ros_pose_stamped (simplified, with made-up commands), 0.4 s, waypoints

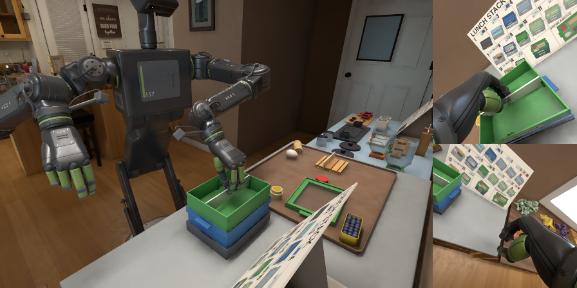R 444 -352 214, -6 1 -100, 100 1 -6, 16, tips 15 31 124, 24 62 125, 6 63 125, -10 40 66, -21 39 60. L 539 -16 132, 9 3 -100, -98 -18 -9, 0, tips 15 -42 124, 24 -54 125, 6 -54 125, -10 -43 56, -22 -42 51. Base. Camera 966 -382 512, -73 55 -40, 60 80 0
right_pose: {position: {x: 0.4438, y: -0.3523, z: 0.2143}, orientation: {x: -0.704, y: -0.710, z: 0.019, w: 0.024}}
right_gripper: {position: 0.0164}
right_thumb: {thumb_x: 0.0154, thumb_y: 0.0311, thumb_z: 0.1240}
right_index: {index_x: 0.0239, index_y: 0.0624, index_z: 0.1251}
right_middle: {middle_x: 0.0058, middle_y: 0.0625, middle_z: 0.1249}
right_ring: {ring_x: -0.0098, ring_y: 0.0401, ring_z: 0.0660}
right_little: {little_x: -0.0214, little_y: 0.0392, little_z: 0.0599}
left_pose: {position: {x: 0.5393, y: -0.0159, z: 0.1319}, orientation: {x: -0.767, y: 0.639, z: -0.025, w: 0.041}}
left_gripper: {position: 0.0000}
left_thumb: {thumb_x: 0.0148, thumb_y: -0.0416, thumb_z: 0.1242}
left_index: {index_x: 0.0236, index_y: -0.0541, index_z: 0.1251}
left_middle: {middle_x: 0.0058, middle_y: -0.0543, middle_z: 0.1252}
left_ring: {ring_x: -0.0099, ring_y: -0.0430, ring_z: 0.0558}
left_little: {little_x: -0.0218, little_y: -0.0416, little_z: 0.0510}
base: {forward: 0.0000, left: 0.0000, turn_left: 0.000}

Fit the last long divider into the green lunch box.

right_pose: {position: {x: 0.4440, y: -0.3523, z: 0.2140}, orientation: {x: -0.704, y: -0.710, z: 0.019, w: 0.023}}
right_index: {index_x: 0.0233, index_y: 0.0628, index_z: 0.1247}
right_middle: {middle_x: 0.0058, middle_y: 0.0625, middle_z: 0.1250}
right_ring: {ring_x: -0.0098, ring_y: 0.0401, ring_z: 0.0662}
right_little: {little_x: -0.0208, little_y: 0.0390, little_z: 0.0595}
left_pose: {position: {x: 0.5393, y: -0.0153, z: 0.1211}, orientation: {x: -0.768, y: 0.639, z: -0.025, w: 0.041}}
left_thumb: {thumb_x: 0.0179, thumb_y: -0.0616, thumb_z: 0.1153}
left_index: {index_x: 0.0213, index_y: -0.0436, index_z: 0.1206}
left_middle: {middle_x: 0.0052, middle_y: -0.0450, middle_z: 0.1207}
left_ring: {ring_x: -0.0102, ring_y: -0.0424, ring_z: 0.0560}
left_little: {little_x: -0.0215, little_y: -0.0416, little_z: 0.0509}
base: {forward: -0.0001, left: -0.0001, turn_left: 0.000}
